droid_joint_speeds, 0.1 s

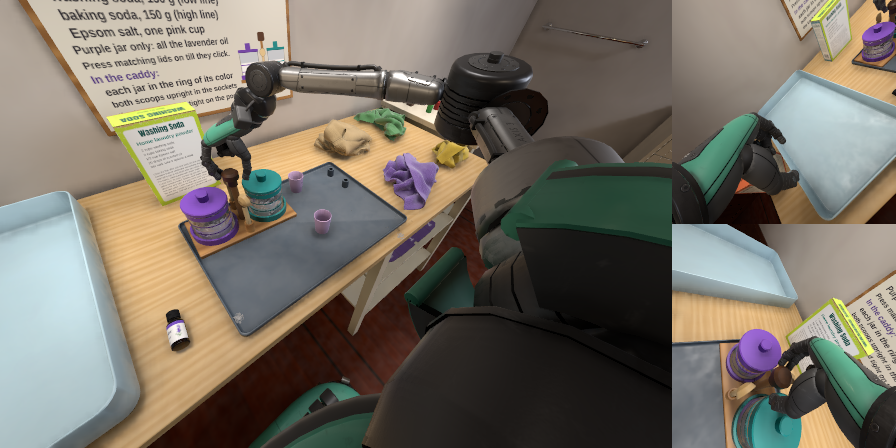R joints 107 54 -103 90 105 -49 -15, 584 -195 161, -1 0 -100, 70 72 -1, 44, tips 15 17 124, 23 76 125, 6 76 125, -10 40 64, -22 39 59. L joints -6 75 46 120 89 -89 7, 407 386 298, -1 -1 -100, -97 26 1, 29, tips 15 -17 124, 15 -78 125, 6 -44 74, -10 -40 66, -22 -39 59. Torso joints 243. Base. Head -42 42. Camera 116 -56 494, 46 -50 -73, -66 -74 8

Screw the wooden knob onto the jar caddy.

[-0.48, -0.55, 0.68, -1.16, 0.96, -1.26, -2.55, 0.54, 0.000, 0.000, 0.000, 0.000, 0.000, 0.000, 0.000, 0.000, 0.000, 0.000, 0.000, 0.000, 0.000, 0.000, 0.000, 0.00, 0.00, 0.00, -0.01, 0.00, 0.00, -0.01, 0.70, 0.000, 0.000, 0.000, 0.000, 0.000, 0.000, 0.000, 0.000, 0.000, 0.000, 0.000, 0.000, 0.000, 0.000, 0.000, -0.002, 0.000, 0.000, 0.00, 0.00, 0.00]
